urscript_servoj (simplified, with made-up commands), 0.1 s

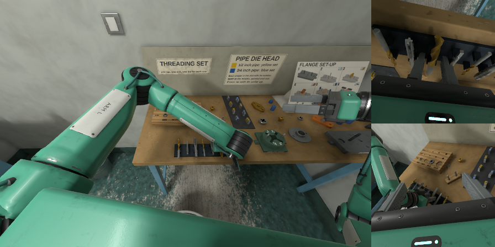R joints 30 40 14 128 -88 90 4, 493 -270 1170, 49 77 -41, 77 -60 -22, 110. L joints 93 -1 -108 108 -119 87 -56, 478 -103 895, 49 7 -87, -16 99 -1, 31. Torso joints 621. Base. Head 9 47. Camera 134 10 1412, 67 11 -73, 16 -99 0
right: servoj([0.5263, 0.7013, 0.2377, 2.2423, -1.5288, 1.5649, 0.0783])
right: rq_move(0)
left: servoj([1.6245, -0.0258, -1.8928, 1.8806, -2.0736, 1.5113, -0.9799])
left: rq_move(182)
set_torso([0.621])
set_base([0.000, 0.000, 0.0000])
set_head([0.1572, 0.8219])

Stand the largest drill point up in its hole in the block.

left: servoj([1.6215, -0.0270, -1.8966, 1.8796, -2.0774, 1.5093, -0.9772])
set_base([0.000, 0.000, -0.0001])
